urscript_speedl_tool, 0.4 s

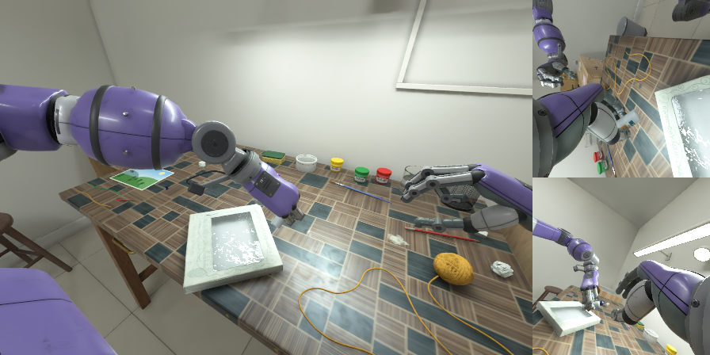R 237 202 255, -68 62 39, -43 -77 47, 30, tips 15 25 124, 24 69 125, 6 70 125, -10 40 66. L 39 297 361, 28 79 54, -77 -15 62, 17, tips 15 -30 125, 24 -62 125, 6 -62 125, -10 -43 56. Camera 1154, 0 50 87, 100 0 0

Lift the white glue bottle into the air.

speedl(in_tool([-0.001, 0.002, 0.000, -0.02, -0.01, 1.78]), a=5) # right
rq_move(176) # right
set_thumb([0.000, 0.000, 0.000]) # right
set_index([0.000, 0.000, 0.000]) # right
set_middle([0.000, 0.000, 0.000]) # right
set_ring([0.000, 0.000, 0.000]) # right
speedl(in_tool([-0.048, -0.126, -0.017, 0.19, -0.56, 0.93]), a=5) # left
rq_move(248) # left
set_thumb([0.000, 0.000, 0.000]) # left
set_index([0.000, 0.000, 0.000]) # left
set_middle([0.000, 0.000, 0.000]) # left
set_ring([0.000, 0.000, 0.000]) # left
